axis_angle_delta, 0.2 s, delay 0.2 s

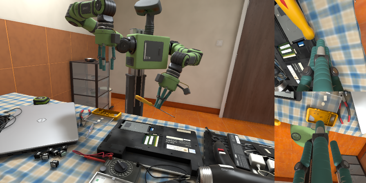R 388 -410 255, 0 0 -100, 0 -100 0, 42. L 502 -201 93, 0 -41 -91, -77 58 -26, 6. Camera 1033 -599 340, -85 46 -27, 46 89 6

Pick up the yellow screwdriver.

right position: 0.0 0.0 0.0; rotation: -0.95 0.31 0.06 0.1
left position: 1.2 2.4 4.6; rotation: -0.74 0.67 0.00 21.1; gripper: 0.0
